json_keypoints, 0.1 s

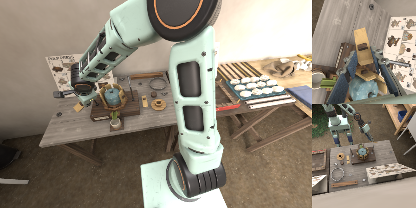R 448 423 215, 41 45 -80, 65 46 60, 35. Base. Camera -6 121 668, 62 -12 -78, -19 -98 0
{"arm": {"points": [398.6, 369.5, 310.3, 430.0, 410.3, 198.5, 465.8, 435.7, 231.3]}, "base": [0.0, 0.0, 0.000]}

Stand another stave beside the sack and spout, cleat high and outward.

{"arm": {"points": [391.3, 326.4, 321.0, 431.7, 360.6, 210.9, 450.3, 392.3, 236.9]}, "base": [0.1, 0.2, 0.000]}
